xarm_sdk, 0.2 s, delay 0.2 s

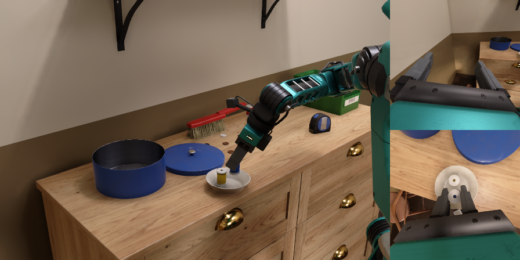R 352 -328 79, 45 -15 -88, -32 -95 0, 26. L 286 370 275, 88 -46 -7, -46 -84 -28, 94. Camera 388 637 557, 6 -93 -37, -100 -6 -1
right.set_servo_cartesian([351.8, -327.8, 79.2, -180.0, -28.0, -18.5])
right.set_gripper_position(239)
left.set_servo_cartesian([285.8, 370.4, 274.8, -104.0, -73.3, -104.3])
left.set_gripper_position(850)

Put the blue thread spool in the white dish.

right.set_servo_cartesian([352.1, -328.0, 45.0, -180.0, -28.0, -18.5])
right.set_gripper_position(4)
